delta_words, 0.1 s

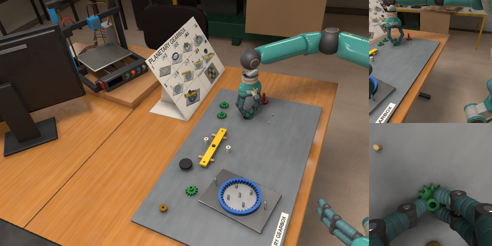R 163 803 970, 0 100 0, -97 -1 -24, 7, tips 0 -13 146, 12 11 147, -12 11 147. L 300 617 379, 14 26 96, 99 5 -15, 126, tips 0 75 145, 12 -74 147, -12 -74 147. Base. Camera 1575, -8 65 76, 99 12 0

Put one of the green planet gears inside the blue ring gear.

R up 3 close 7t500508497i500495499m500498499
